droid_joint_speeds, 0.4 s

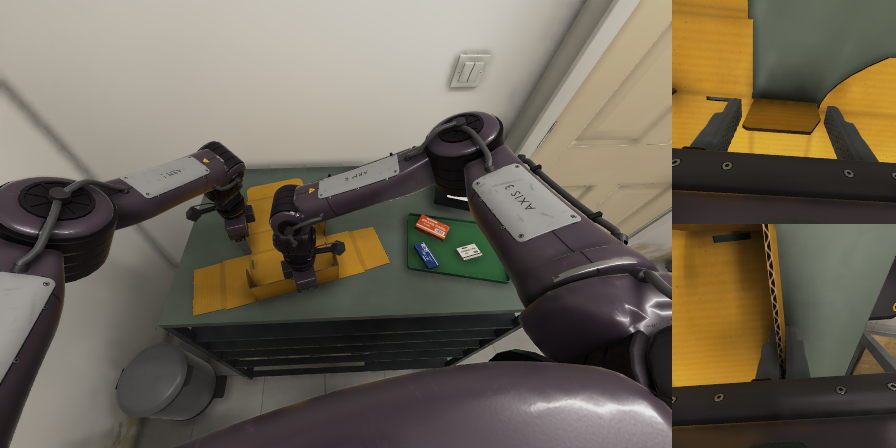R joints 86 13 -115 88 -64 -3 74, 441 -28 24, 0 0 -100, -100 -1 0, 3. L joints 87 2 -127 43 -60 24 49, 617 107 40, 1 0 -100, 100 2 1, 80. Torso joints 826. Base. Head -16 52. Camera 125 -19 670, 59 -17 -79, -27 -96 0

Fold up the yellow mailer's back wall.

[-0.01, 0.00, 0.02, -0.03, -0.02, -0.01, 0.10, 1.00, 0.12, 0.32, 0.18, 0.61, -0.03, -0.30, 0.16, 0.28, 0.000, 0.000, 0.000, 0.000, 0.00, 0.00]
